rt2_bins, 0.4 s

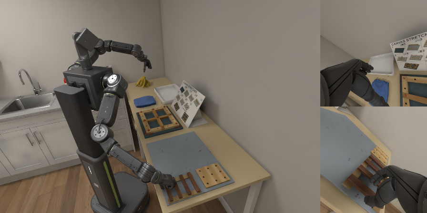R -109 -607 873, 0 0 -100, 73 -69 0, 33, tips 13 16 104, 20 61 106, 5 62 105, -8 34 55, -18 33 50. L 549 -91 1277, 0 0 -100, -100 0 0, 81, tips 13 10 103, 18 -89 104, 3 -90 105, -11 -90 102, -24 -88 86. Base. Camera -592 -925 1682, 73 48 -48, 50 -86 -8

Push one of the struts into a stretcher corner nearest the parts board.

0 129 128 119 128 128 128 193 128 130 128 128 126 128 128 125 128 127 128 128 128 128 129 128 128 128 128 128 128 0 128 128 128 128 128 128 128 128 128 128 128 128 128 128 128 128 128 128
